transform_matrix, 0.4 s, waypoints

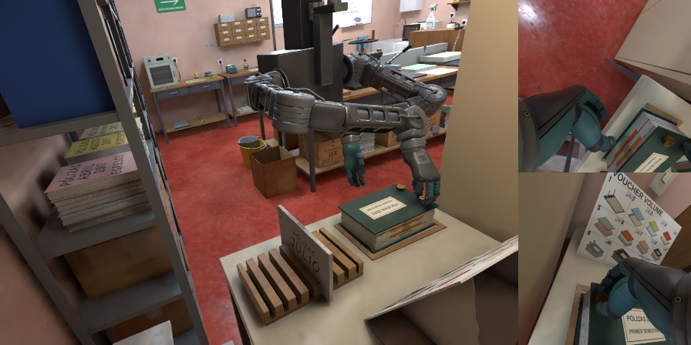R 563 -67 85, 0 1 -100, 85 -53 0, 16, tips 14 31 124, 24 62 125, 6 62 125, -10 42 56. L 342 -54 61, 80 -55 -24, 20 -14 97, 41, tips 15 -19 124, 21 -74 125, 4 -75 125, -13 -75 121. Base. Camera 918 -785 569, -78 43 -45, 54 83 -12
right matrix: 0.530 0.848 0.000 0.563 0.848 -0.530 0.008 -0.067 0.006 -0.004 -1.000 0.085; gripper: 0.016; thumb: 0.014 0.031 0.124; index: 0.024 0.062 0.125; middle: 0.006 0.062 0.125; ring: -0.010 0.042 0.056
left matrix: 0.571 0.201 0.796 0.342 0.821 -0.140 -0.553 -0.054 0.000 0.970 -0.245 0.061; gripper: 0.041; thumb: 0.015 -0.019 0.124; index: 0.021 -0.074 0.125; middle: 0.004 -0.075 0.125; ring: -0.013 -0.075 0.121
base: 0.000 0.000 0.000

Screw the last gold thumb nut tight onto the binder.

right matrix: 0.688 0.726 0.001 0.563 0.726 -0.688 -0.003 -0.066 -0.001 0.003 -1.000 0.084; gripper: 0.002; thumb: 0.017 0.048 0.118; index: 0.022 0.052 0.122; middle: 0.006 0.052 0.122
left matrix: 0.571 0.202 0.796 0.342 0.821 -0.140 -0.554 -0.054 0.000 0.969 -0.245 0.060; thumb: 0.015 -0.018 0.124; index: 0.021 -0.075 0.125; middle: 0.004 -0.076 0.125; ring: -0.012 -0.075 0.121
